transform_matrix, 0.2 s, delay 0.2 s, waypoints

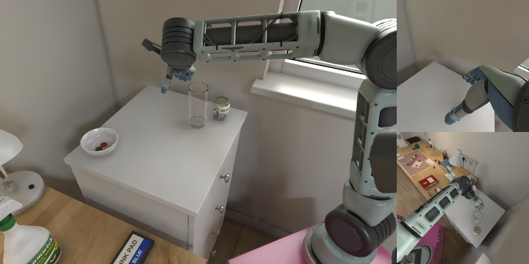R 742 313 1066, 24 26 -94, 72 -69 -1, 81, tips 12 -8 104, 18 87 105, 3 87 105, -10 87 102, -23 84 88. Camera 86 501 1465, 69 -30 -66, -37 -93 4
matrix: 0.649 0.723 0.235 0.742 0.675 -0.691 0.258 0.313 0.349 -0.009 -0.937 1.066; gripper: 0.081; thumb: 0.012 -0.008 0.104; index: 0.018 0.087 0.105; middle: 0.003 0.087 0.105; ring: -0.010 0.087 0.102; little: -0.023 0.084 0.088

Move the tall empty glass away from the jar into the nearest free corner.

matrix: 0.651 0.721 0.236 0.743 0.673 -0.692 0.259 0.307 0.350 -0.010 -0.937 1.066; gripper: 0.080; thumb: 0.013 -0.008 0.104; middle: 0.003 0.086 0.105; little: -0.024 0.086 0.087
